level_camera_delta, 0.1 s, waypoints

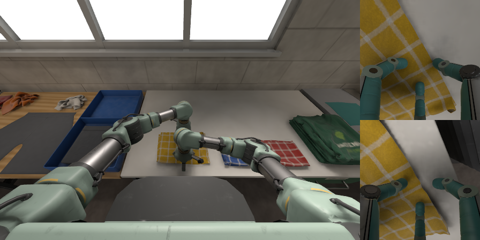R 19 660 266, -1 100 -1, -87 -1 -49, 50, tips 0 -33 147, 29 16 146, -29 17 146. L 21 660 447, 0 100 3, 2 -3 100, 50, tips 0 33 147, 28 -16 147, -29 -17 147. Base. Head 0 49. Camera 1502, 0 75 66, 100 0 0

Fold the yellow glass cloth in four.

R500502500500500500500t500500500i500500500m500500500 L500504500500500501501t500500500i501500500m500500500 B500500500 E503499
